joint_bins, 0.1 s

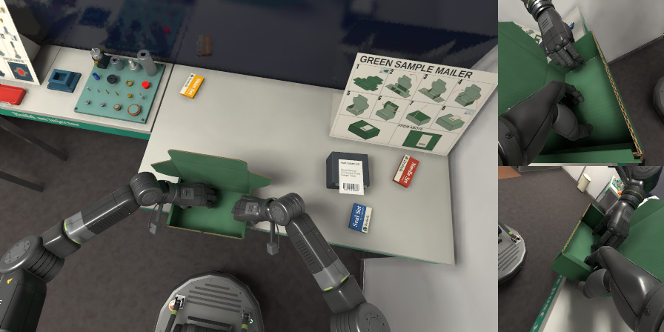R joints 52 35 -62 84 88 -66 -54, 461 -103 827, 0 0 -100, 2 100 0, 7, tips 15 37 124, 20 58 125, 4 59 124, -13 59 120, -28 59 109. L joints 51 30 -63 85 76 -58 -35, 478 60 817, 1 0 -100, -26 97 0, 51, tips 15 -14 124, 21 -79 126, 4 -80 125, -13 -81 122, -27 -83 109. Torso joints 325. Base. Camera 328 -133 1715, 33 6 -94, 18 -98 0

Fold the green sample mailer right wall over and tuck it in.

128 128 128 128 128 128 128 24 128 126 128 128 128 128 128 128 128 128 129 128 128 129 128 128 128 128 128 128 128 128 152 128 128 128 128 128 128 128 128 128 128 128 128 128 128 128 128 128 128 128
